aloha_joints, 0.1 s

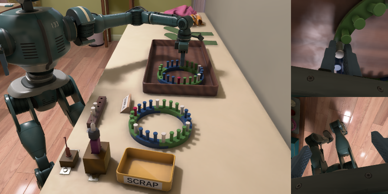R joints 120 66 -81 127 -57 110 -96, 294 -252 227, 0 0 -100, -28 -96 0, 110. L joints 78 90 -76 81 89 -92 30, 364 606 49, 0 0 -100, 63 -78 0, 14. Torso joints 329. Base. Camera 1136 -317 554, -65 56 -52, 65 76 0
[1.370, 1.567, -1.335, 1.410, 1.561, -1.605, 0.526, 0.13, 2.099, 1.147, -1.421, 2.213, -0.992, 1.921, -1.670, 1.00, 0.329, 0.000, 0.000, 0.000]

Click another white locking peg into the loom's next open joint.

[1.369, 1.568, -1.335, 1.410, 1.561, -1.604, 0.526, 0.29, 2.099, 1.148, -1.421, 2.214, -0.993, 1.920, -1.670, 1.00, 0.329, 0.000, 0.000, 0.000]
